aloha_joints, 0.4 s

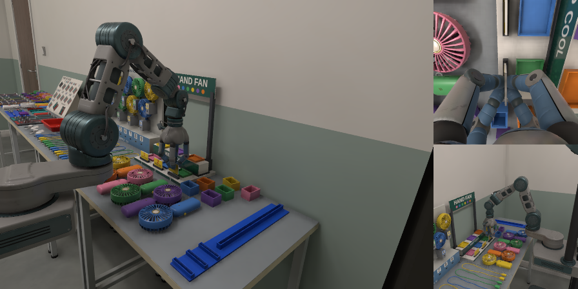R joints 9 -22 15 119 0 46 54, 551 47 68, 0 0 -100, 75 -67 0, 3, tips 0 -11 155, 10 0 156, 0 11 156, -11 0 155. Torso joints 546. Base. Camera -7 -760 464, 67 68 -30, 73 -68 7
[0.159, -0.378, 0.265, 2.068, -0.002, 0.810, 0.949, 0.02, 0.000, -0.011, 0.155, 0.010, 0.000, 0.156, 0.000, 0.011, 0.156, -0.011, 0.000, 0.155, 0.546, 0.000, 0.000, 0.000]

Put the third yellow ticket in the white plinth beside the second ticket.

[0.165, -0.378, 0.273, 2.110, -0.011, 0.735, 0.963, 0.00, 0.000, 0.008, 0.143, -0.020, 0.000, 0.132, 0.000, -0.020, 0.132, 0.019, 0.000, 0.134, 0.546, 0.000, 0.000, 0.000]
